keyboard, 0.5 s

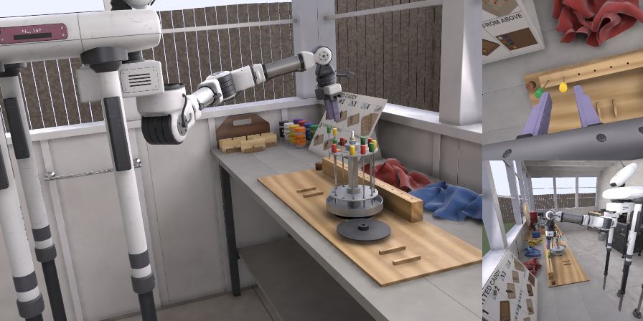R 308 300 1607, 17 98 5, 28 0 -96, 34. Base. Camera 1376, -2 26 97, 100 8 0

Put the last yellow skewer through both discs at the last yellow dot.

> d2 f15 w1
